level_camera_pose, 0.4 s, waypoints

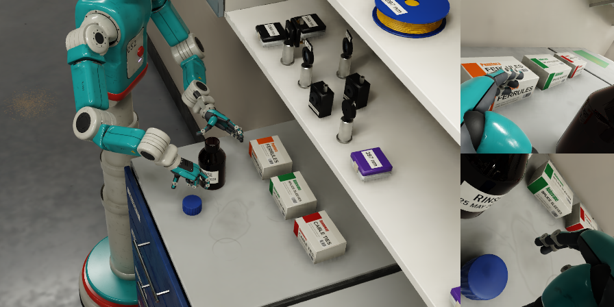R -71 1276 1293, 0 100 0, 100 0 8, 63, tips 10 -7 81, 16 69 82, 5 69 83, -7 27 43, -15 26 39. L -3 1287 1478, -9 27 -96, -100 0 10, 63, tips 10 25 70, 14 -88 70, 3 -88 71, -8 -88 69, -20 -83 55. Camera 1362, 1 67 74, 100 -2 0
R482819573500600500600500508063t500500500i500500500m500500500r500500500l500500500 L499822619491527404400500510063t500500500i500500500m500500500r500500500l500500500

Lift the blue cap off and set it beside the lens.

R481812572500600500600500508063t500501500l500500499 L500818626490526404401500510063l500499499
